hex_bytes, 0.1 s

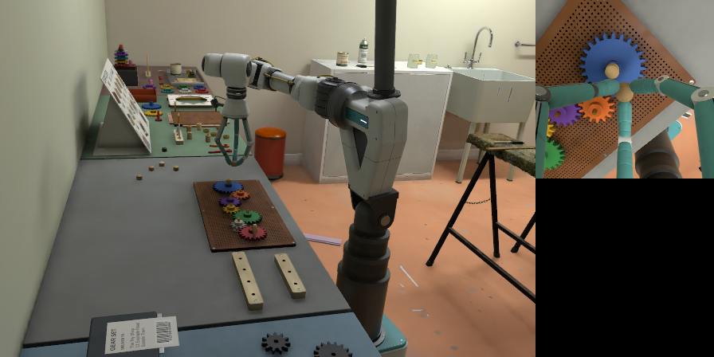R -75 524 1437, 0 100 1, 88 0 47, 14, tips 0 -13 199, 11 7 200, -13 7 199. Base. Camera 625, 2 37 93, 100 -6 0

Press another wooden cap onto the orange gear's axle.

7327E286B800800800FFF800800800800800800800800800800800800
